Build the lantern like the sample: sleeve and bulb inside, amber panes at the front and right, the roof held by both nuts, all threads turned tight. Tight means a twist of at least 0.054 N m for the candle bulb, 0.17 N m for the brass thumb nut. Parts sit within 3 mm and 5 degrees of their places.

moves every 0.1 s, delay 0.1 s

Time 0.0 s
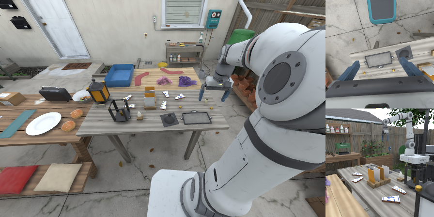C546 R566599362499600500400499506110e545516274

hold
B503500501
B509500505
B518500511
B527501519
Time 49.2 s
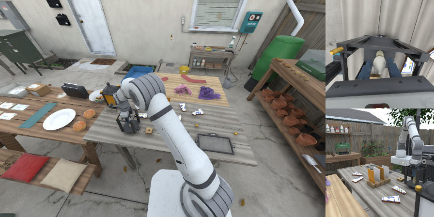C546 R436665376499600500493500600042e489553320

hold
hold
R500494499
R500486499
R500473500
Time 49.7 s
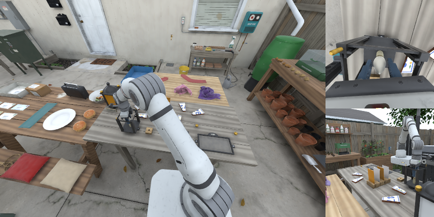C546 R436665375499600500494500600042e489553319

R501463500
R505454501
R511451503500501500478
R525459507500502500500
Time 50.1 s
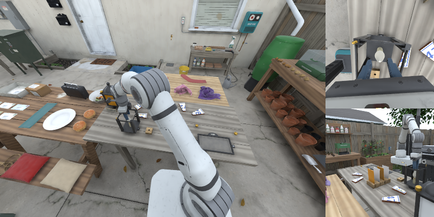C546 R437650375499600500494500600042e493547316

R538472510500503499500
R547486512500504499500
R551495513500505499500
R553502513500505500500
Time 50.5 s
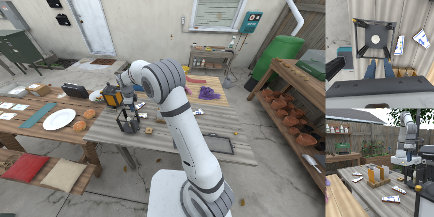C546 R451637380500600500498500600020e503539313

R552504513500504500500
R552506513500504499500
R551508513500505499500
R551510513500505500500
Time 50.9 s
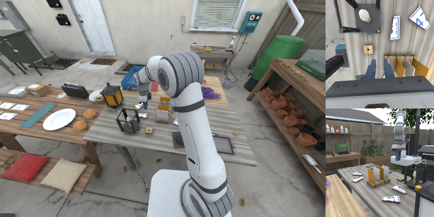C546 R470638385499600500504500600020e513535314

R551510513500504500500
R546511511500504499500
R537513510500503499500
R522515506500502499500
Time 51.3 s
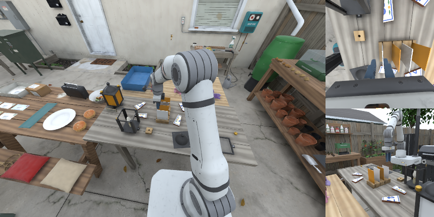C546 R493643391500600500512500599020e521535317

R510514502
R502508500
R500502500500500500500
hold
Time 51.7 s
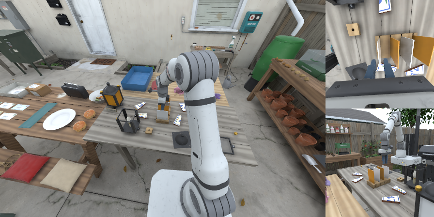C546 R500648393501600500514500599020e523536320

hold
R499503499
R498506499
R498511499
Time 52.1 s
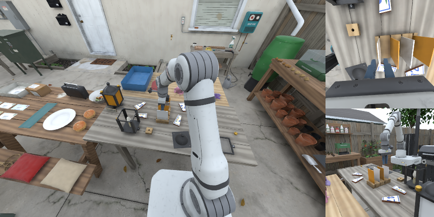C546 R500649393500600500514500599020e523536321

R498514499
R499513498
R499510499
hold
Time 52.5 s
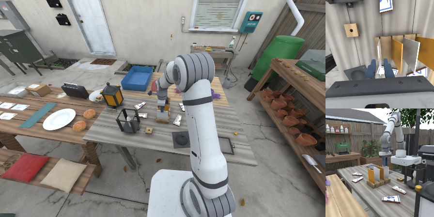C546 R499655393500600500514500599020e522538323

hold
R500500500500500500480
hold
hold
hold
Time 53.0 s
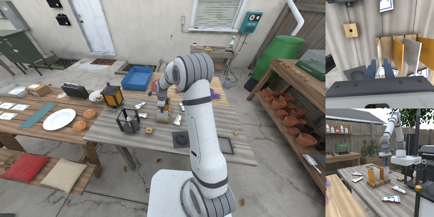C546 R499655393500600500514500599018e522539323

hold
hold
hold
hold
R500493499
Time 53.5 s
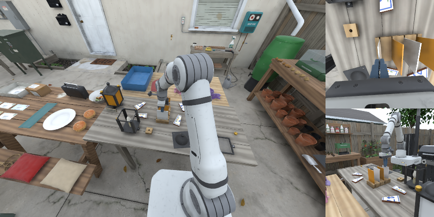C546 R499655393500600500514500599002e522539323

R500485499
R500471499
R500460500
R500450500
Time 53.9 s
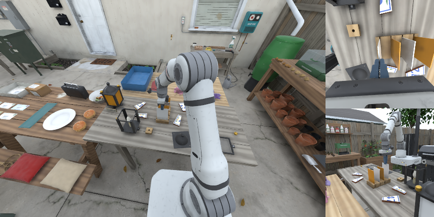C546 R499647392500600500513500599002e523536320

R500446500
R496444499500498500500
R490446498500495500500
R481454496500489499500
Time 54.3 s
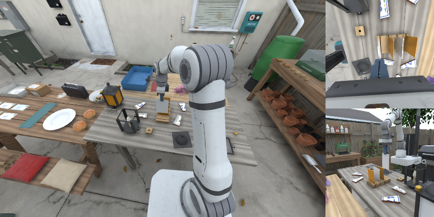C546 R498627392500600500512500599002e525530312

R474463494500484499500
R469474494500481499500
R469482494500480499500
R469487494500481499500
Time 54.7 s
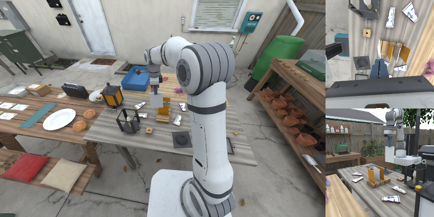C546 R487610390502600501488499599002e523528307

R469489493500481499500
R468490493500481499500
R468491493500481500500
R468493493500481500500
